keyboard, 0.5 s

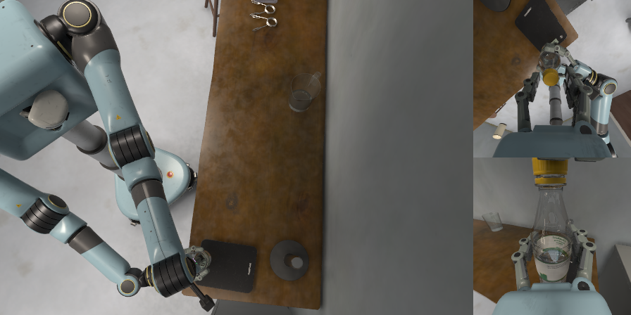R -110 976 -50, 96 0 27, 27 0 -96, 56. L -135 875 -64, 0 100 -1, -78 -1 -63, 46. Camera 1233, -1 96 27, 100 1 0

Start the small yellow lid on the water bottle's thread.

R> x6 L> q45
